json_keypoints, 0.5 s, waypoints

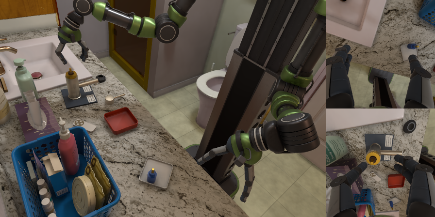R 591 -476 205, -2 0 -100, -100 6 2, 61, tips 0 -40 145, 12 38 146, -12 38 146. L 478 299 215, 34 0 -94, 24 -97 9, 126, tips 0 75 145, 12 -74 147, -12 -74 147. Base. Camera 885 431 776, -52 -53 -67, -78 61 13
{"right": {"points": [593.3, -476.2, 324.6, 631.0, -478.5, 203.8, 550.5, -474.0, 205.5], "thumb": [0.0, -39.5, 145.0], "index": [11.5, 38.2, 146.3], "middle": [-11.5, 38.2, 146.3]}, "left": {"points": [437.2, 299.5, 328.1, 496.2, 228.8, 222.0, 460.8, 369.9, 208.8], "thumb": [0.0, 75.2, 145.4], "index": [11.5, -74.1, 146.5], "middle": [-11.5, -74.1, 146.5]}, "base": [0.0, 0.0, 0.000]}

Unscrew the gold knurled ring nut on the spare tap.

{"right": {"points": [617.6, -465.9, 314.1, 655.5, -472.6, 193.3, 575.2, -459.2, 194.9], "thumb": [0.0, -40.3, 145.0], "middle": [-11.5, 38.5, 146.3]}, "left": {"points": [437.5, 299.6, 328.0, 496.4, 228.8, 221.9, 460.9, 370.0, 208.7]}}
